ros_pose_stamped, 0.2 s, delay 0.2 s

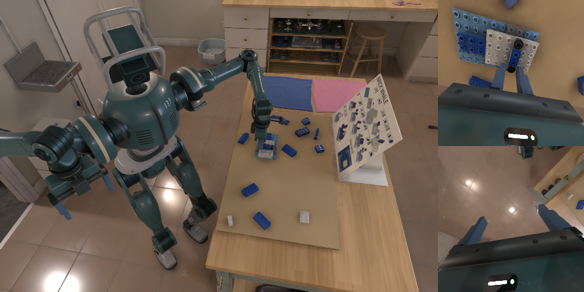R 339 -340 378, 0 0 -100, 0 100 0, 110. L 316 370 55, 0 0 -100, 59 -81 0, 23. Base. Camera 913 -364 1008, -54 45 -71, 68 74 -5
right_pose: {position: {x: 0.3393, y: -0.3402, z: 0.3780}, orientation: {x: 0.000, y: 1.000, z: 0.000, w: 0.000}}
right_gripper: {position: 0.1100}
left_pose: {position: {x: 0.3164, y: 0.3698, z: 0.0555}, orientation: {x: 0.951, y: 0.310, z: 0.002, w: 0.001}}
left_gripper: {position: 0.0233}
base: {forward: 0.0000, left: 0.0000, turn_left: 0.000}

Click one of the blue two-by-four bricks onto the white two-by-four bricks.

right_pose: {position: {x: 0.3394, y: -0.3401, z: 0.3778}, orientation: {x: 0.000, y: 1.000, z: 0.000, w: 0.000}}
left_pose: {position: {x: 0.3218, y: 0.3614, z: 0.0740}, orientation: {x: 0.956, y: 0.293, z: 0.002, w: 0.001}}
base: {forward: -0.0002, left: 0.0001, turn_left: 0.000}
